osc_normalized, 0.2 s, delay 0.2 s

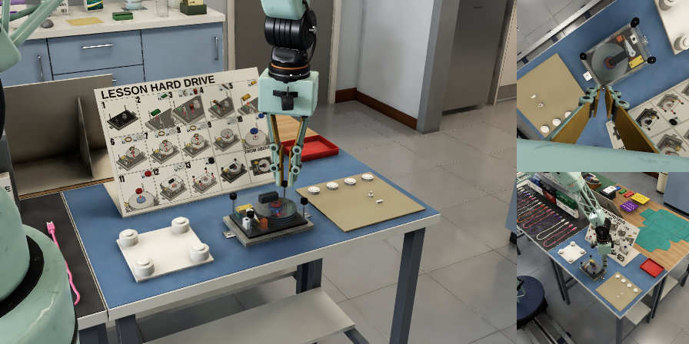R 830 184 81, 0 0 -100, -46 89 0, 14. Base. Camera -110 -517 665, 69 57 -44, 64 -77 0

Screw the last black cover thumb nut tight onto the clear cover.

[0.001, -0.021, 0.000, 0.004, -0.001, -0.476, 1.00, 0.000, 0.000, 0.000]
